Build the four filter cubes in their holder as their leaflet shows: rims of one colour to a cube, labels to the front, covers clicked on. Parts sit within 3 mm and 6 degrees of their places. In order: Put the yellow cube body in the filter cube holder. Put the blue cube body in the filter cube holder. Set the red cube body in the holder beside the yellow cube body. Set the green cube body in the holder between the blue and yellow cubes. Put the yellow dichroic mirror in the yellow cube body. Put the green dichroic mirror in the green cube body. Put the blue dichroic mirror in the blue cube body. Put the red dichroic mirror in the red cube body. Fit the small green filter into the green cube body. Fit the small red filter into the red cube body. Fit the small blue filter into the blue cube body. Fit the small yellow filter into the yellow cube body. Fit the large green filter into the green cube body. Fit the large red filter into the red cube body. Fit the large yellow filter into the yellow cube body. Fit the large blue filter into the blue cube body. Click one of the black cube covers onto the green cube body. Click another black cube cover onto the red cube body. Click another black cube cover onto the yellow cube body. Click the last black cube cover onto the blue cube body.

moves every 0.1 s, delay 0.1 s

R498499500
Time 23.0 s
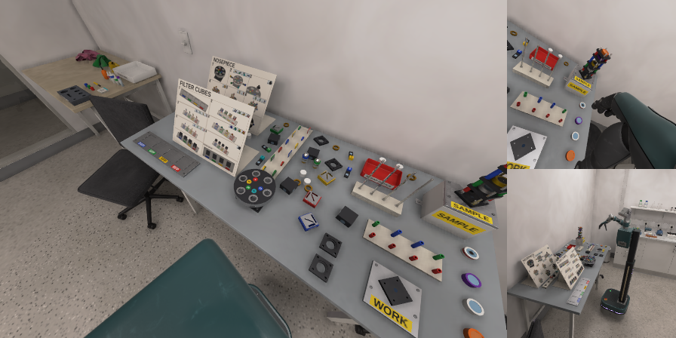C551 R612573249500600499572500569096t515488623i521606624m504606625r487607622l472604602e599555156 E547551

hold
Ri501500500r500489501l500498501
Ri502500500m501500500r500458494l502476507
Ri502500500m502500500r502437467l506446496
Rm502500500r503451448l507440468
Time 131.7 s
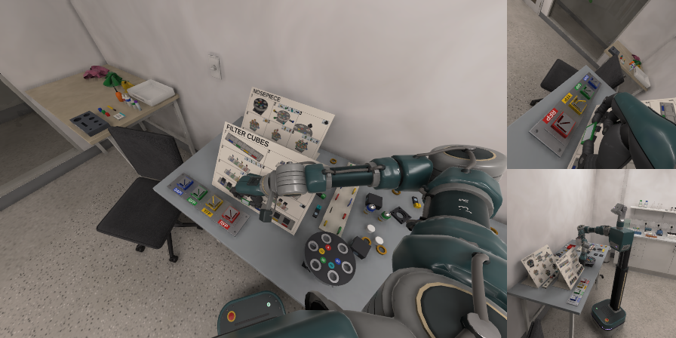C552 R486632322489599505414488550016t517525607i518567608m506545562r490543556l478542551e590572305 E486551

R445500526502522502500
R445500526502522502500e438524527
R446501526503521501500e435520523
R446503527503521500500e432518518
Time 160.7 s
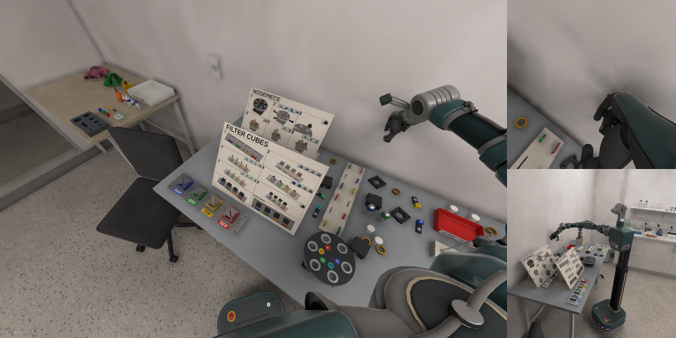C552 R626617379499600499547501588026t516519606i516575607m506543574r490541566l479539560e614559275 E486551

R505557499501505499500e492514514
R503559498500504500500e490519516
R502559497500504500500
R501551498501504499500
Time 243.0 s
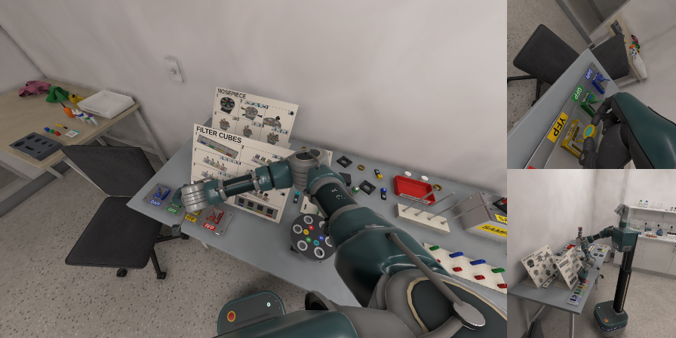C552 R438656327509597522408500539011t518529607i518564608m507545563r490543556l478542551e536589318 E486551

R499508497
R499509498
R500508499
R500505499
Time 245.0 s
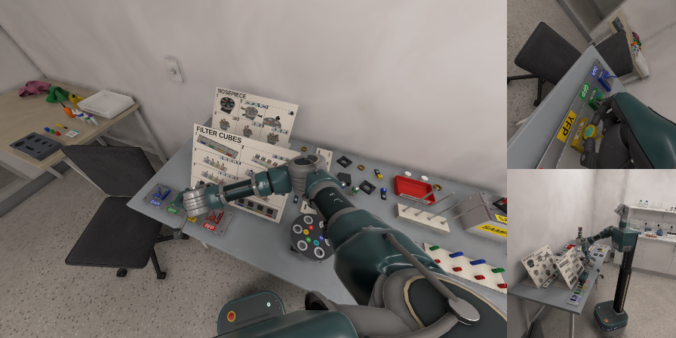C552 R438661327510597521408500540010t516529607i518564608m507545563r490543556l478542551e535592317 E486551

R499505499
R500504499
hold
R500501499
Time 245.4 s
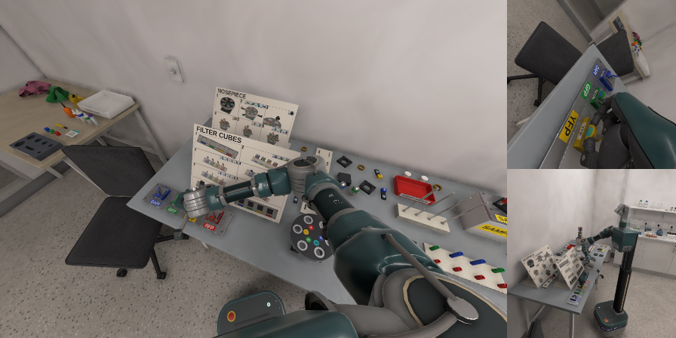C552 R438663327510597521408500540010t516529607i518564608m507545563r490543556l478542551e535593316 E486551

hold
R499500499
hold
Rt500502499i501496498
Rt501500500i500499500
Rt500499500i500501500
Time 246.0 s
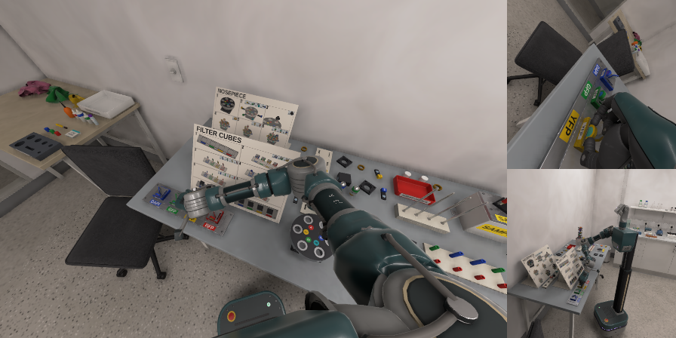C552 R438663327510597521408500540011t516529607i518564608m507545563r490543556l478542551e535593316 E486551

Rt500498500i500502500
Rt499497500i499504500m500500501
Rt500494500i499507500m500499505r500498504l500500503
Rt500496500m500500506r500499504l500499504
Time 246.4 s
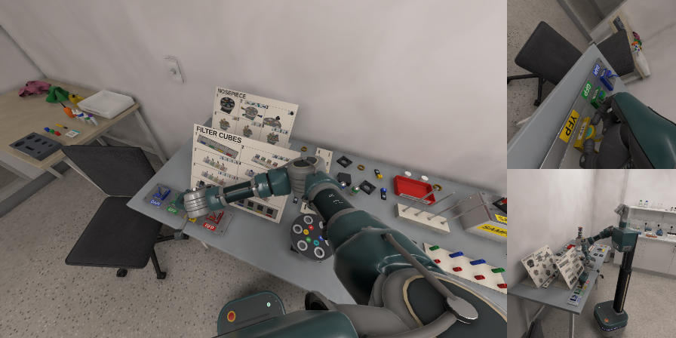C552 R438663327510597521408500540016t516525607i517568608m507544565r490542557l478542552e535593316 E486551

Ri500503499m500500506r500499507l501498506
Rt501499500m500500506r500499505
Rm500499505r500499505l500500502
R500495499r500500502l500500502
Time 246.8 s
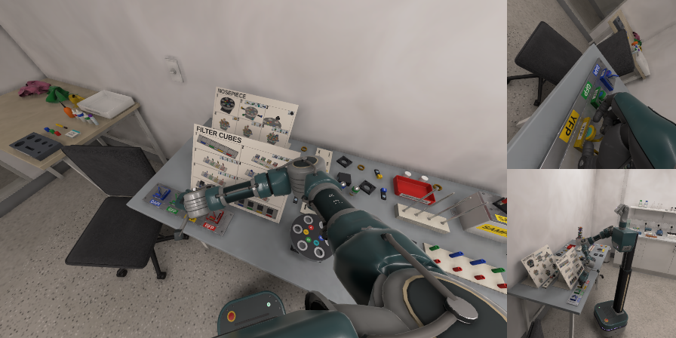C552 R438663327510597521408500540020t517522607i517571607m507544573r490540564l478540558e535593316 E486551

R500487499r500500502
R499478499
R499472498e501484508
R499470499e501482509
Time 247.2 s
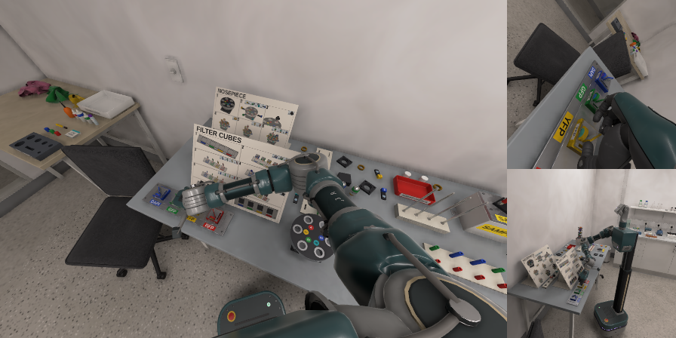C552 R438656327510597522408500540020t517522607i517571607m507543574r490540566l478540559e536590318 E486551

R499473499e501484507
R499481498e501490504
hold
hold
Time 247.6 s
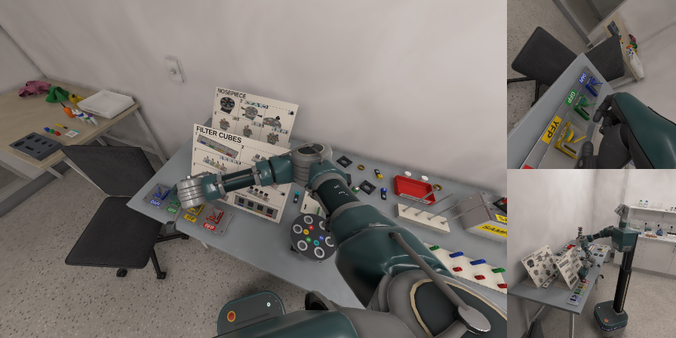C552 R438648326510597522408500540020t517522607i517571607m507543574r490540566l478540559e536585320 E486551

R500500499
hold
Ri500500501
Rt501498504i499504506
Rt501490513i498514515
Rt502477516i498526515
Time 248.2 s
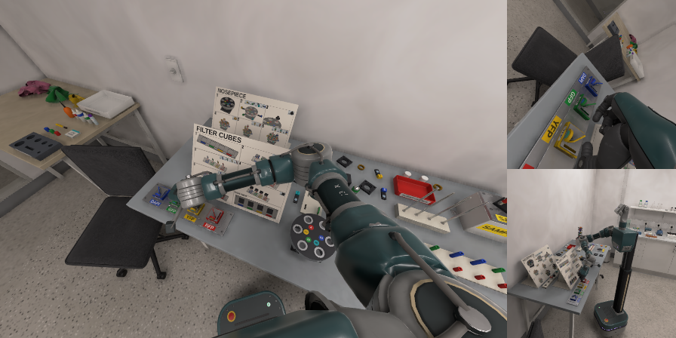C552 R438648327510597521408500540027t518519613i516578616m507543574r490540566l478540559e536585320 E486551

R499500499t498470511i500528508
Rt498477503i501517501
Rt497490500
Rt499496499i500501500
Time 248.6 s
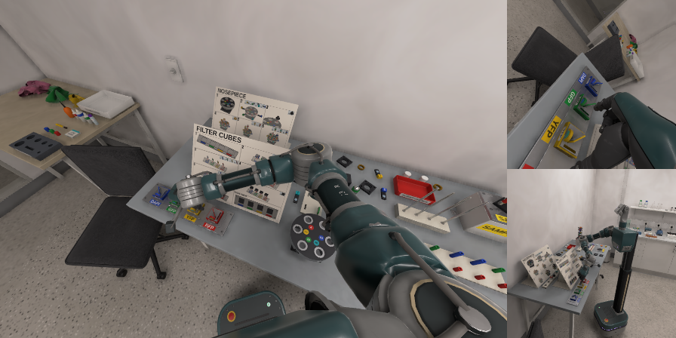C552 R438648327510597521408500540070t516489623i515604624m507543574r490540566l478540559e536585320 E486551

hold
R500498499t500503501i500497501
R500488499t500509501i500490501
R500474499499500501500t500511501i500485501
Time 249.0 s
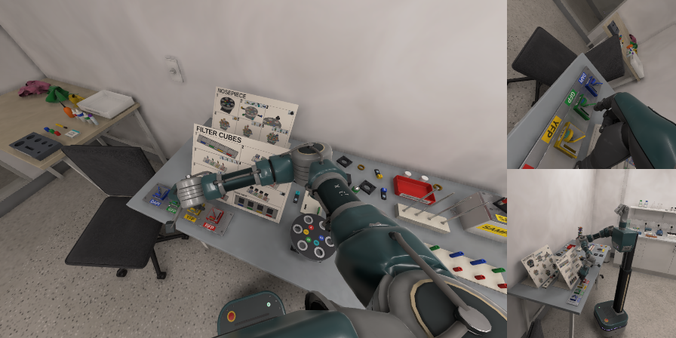C552 R439646327510597521408501540065t515492624i515600625m507543574r490540566l478540559e536584320 E486551

R502460499t500512500i500488500
R506451500498500501500t500511500i500489500e509471509
R511446499t500512500i500487500e514467509
R518446500498500500500t500513500i500488500e520467507
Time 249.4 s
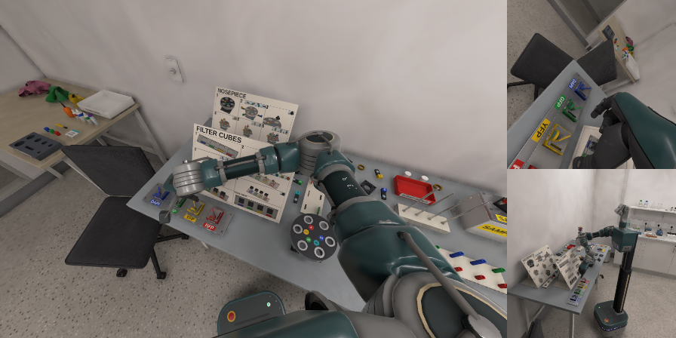C552 R441628327508598520408500540041t515507625i515583625m507543574r490540566l478540559e540574324 E486551

R528452499497499500500t500511500i500488500e529473503
R537460499t500510500i500488500e541477500
R547473499498500501500t500509500i500488500e550484494
R553485499498500501500t500509500i500495500e556490488
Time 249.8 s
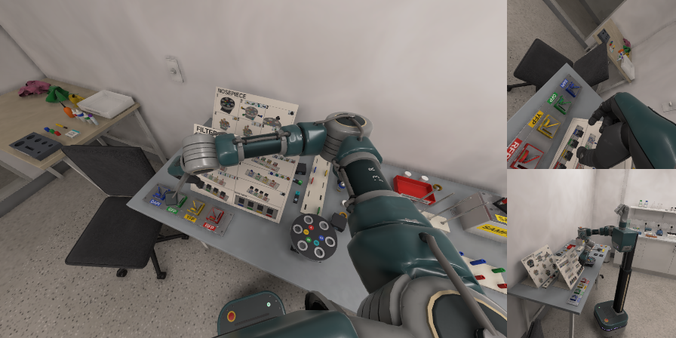C552 R455612327507598517408500539020t515521625i515567626m507543574r490540566l478540559e555565324 E486551

R557495500497500500500t500510500i500494500e562494482
R557498500t500501499i500497499e561495477
R557500499498500500500t500504498i501491498m500500499r500500498l501500499e561494471
R557500499498500501500t500504500i500499500m500500501r500500499l501499500
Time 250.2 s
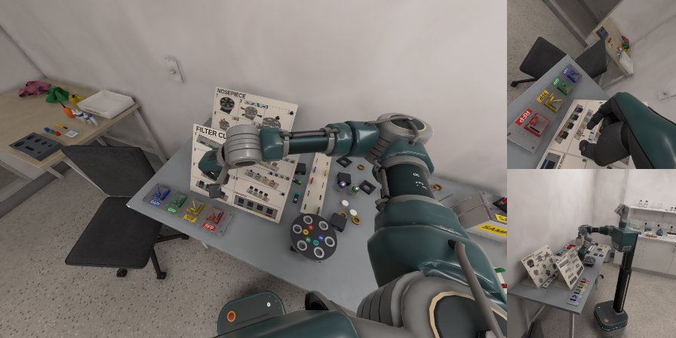C552 R478610327506599514408500539010t515527624i516560625m507543574r490540566l478540559e579562315 E486551

R558500499498500501500t500502501r500500501
R558500499498499500500t499502501r500500501l500500501
R557501499497499500500t500501500i500498500
R557500500t500506498i501493498m500500498r500500498l500500499
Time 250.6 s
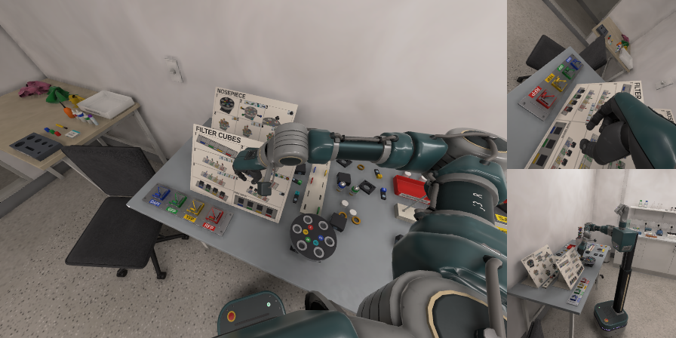C552 R500611327505599511408500538007t515531624i516561625m507543575r490540566l479539560e601560297 E486551

R557500500498500500500t500502500i500501500m499500500r500500499l501500500
R558499499498500500500r500500501l500500501
R558500499497500500500i499504501m500500501r500500501l500500501
R558500499
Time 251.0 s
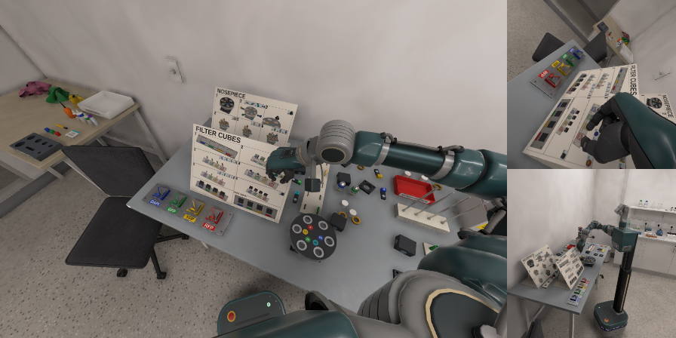C552 R524610327504600509408500539005t515533624i516561625m506543575r490540566l479539560e615556275 E486551

R557501499498499501500
R556502499498499501500
R555509499498500500500
R552518499498500500500e507497468
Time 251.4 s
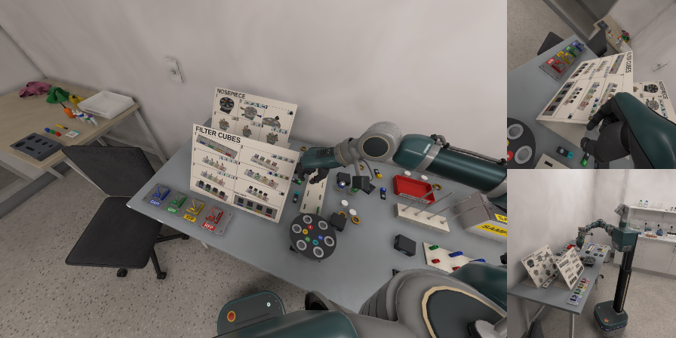C551 R546612327502600506408500538005t515533624i515561625m506543575r490540566l479539560e620552257 E486551

R544532498497499500500
R534543499
R524552499498499500500
R516554499498500500500
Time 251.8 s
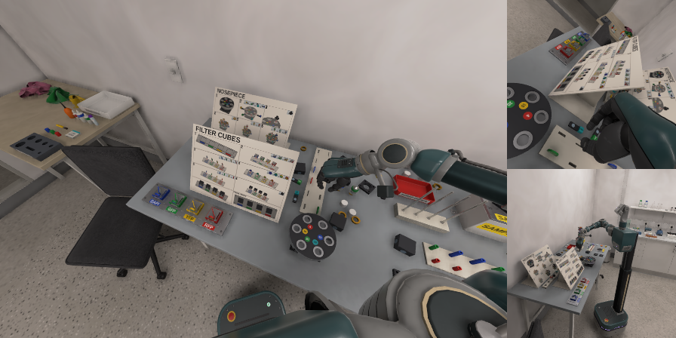C551 R561627327501600503407500538005t515533624i515561625m506543575r490540566l479539560e621552253 E486551

R509554499498500500500
R505551498
R502543499499499501500
R501533499
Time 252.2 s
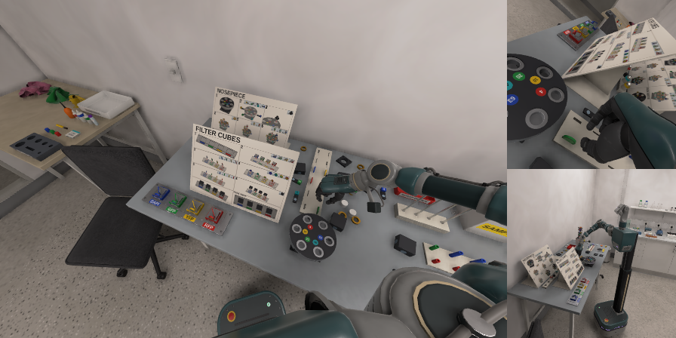C552 R564648326500600500407500537005t515533624i515561625m506543575r490540566l479539560e619555261 E486551

R500518499500500500500
hold
hold
hold
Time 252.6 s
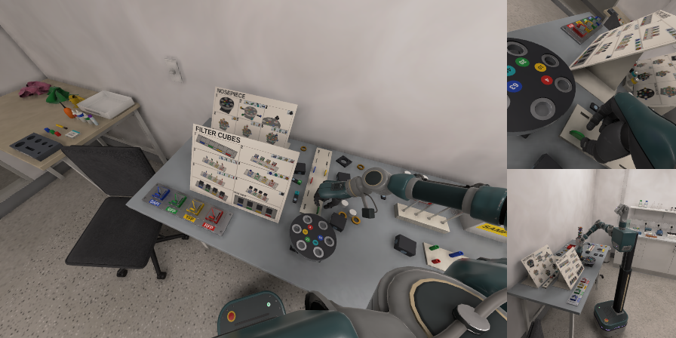C551 R565653326500600500407500537005t515533624i515561625m506543575r490540566l479539560e619556263 E486551

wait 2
R498499499
R497499499
hold
R498499499
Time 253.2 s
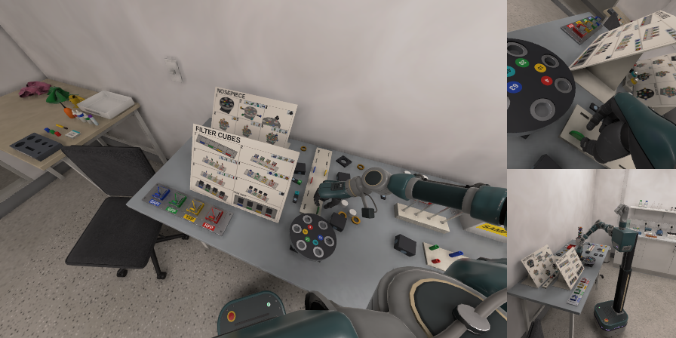C551 R564653327500600500407500537005t515533624i515561625m506543575r490540566l479539560e619556264 E486551

hold
R499499499
hold
R499500500
R499501502
R499504503499501500500
R499507502
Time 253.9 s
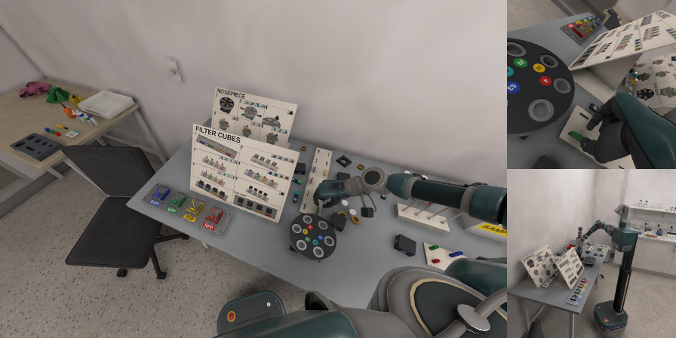C551 R564653328500600500407500537005t515533624i515561625m506543575r490540566l479539560e618557265 E486551

R499511501
R499513500
R499513499
R499510498
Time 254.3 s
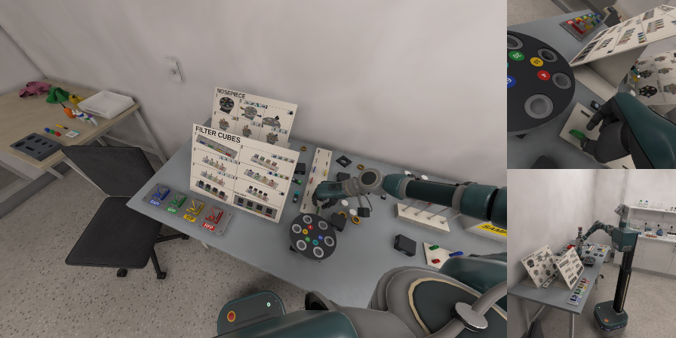C552 R564658328500600499408500538005t515533624i515561625m506543575r490540566l479539560e617558268 E486551

R498506498
hold
hold
hold
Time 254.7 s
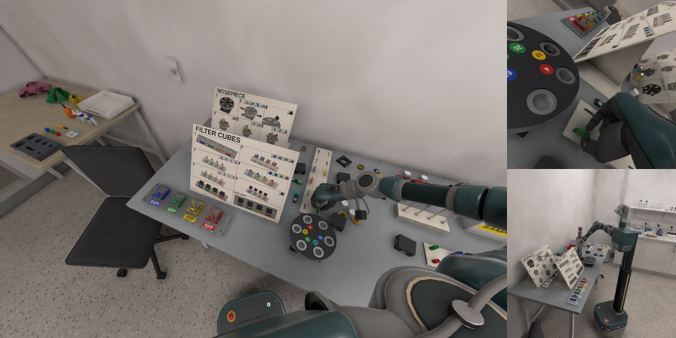C552 R564660328500600499408500538005t515533624i515561625m506543575r490540566l479539560e617559269 E486551

Rt500506500i501496500
hold
Rt500506500i500495500
Rt500505500i500495500
Rt500505500i500495500
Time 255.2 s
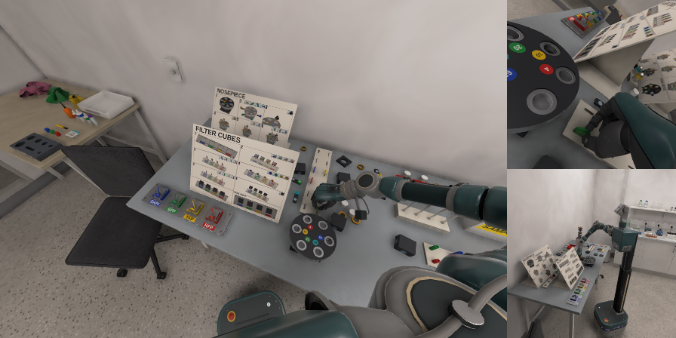C552 R564660328500600499408500538000t515539625i516556626m506543575r490540566l479539560e617559269 E486551

Rt500502499i500498499
Rt501506497i501494497m500500498r500500498l500500499
Rt501509496i502491496m500500497r500500497l501500497
Rm500500497r500500497
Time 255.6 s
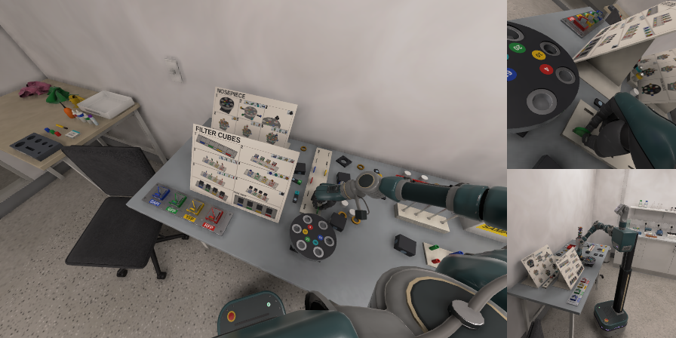C552 R564660328500600499408500538000t515540624i516555625m506543573r490540565l479539559e617559269 E486551

R499499499m500500497r500500497l501501497
Rm500500497r500500497
Rm500500497r500500497l500500498
Rm500500497r500500497l500500498
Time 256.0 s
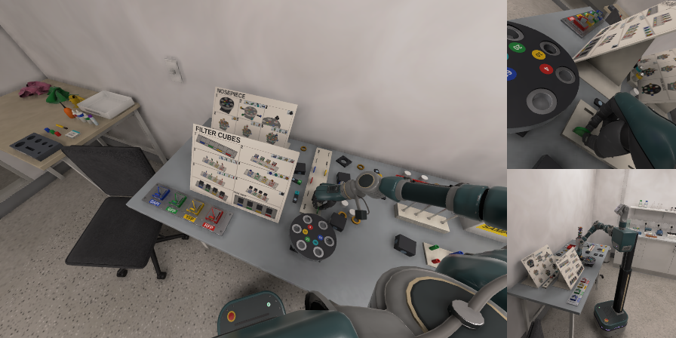C552 R564660328500600499408500538000t515540624i517555625m506544569r490540561l479540555e617559269 E486551

R499497499
R499490499m500500497r500501497l500501498
R499479499
R497466497m500500497l500501498
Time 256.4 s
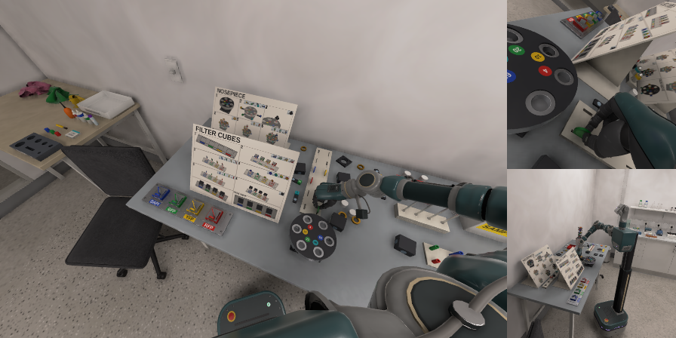C552 R564657328500600499408500538000t515540624i517555625m507544566r490541558l478541553e618558267 E486551

R494456494r500501498
R485452485
R474456477m500501499r500501499l500501499
R464468468e505494479
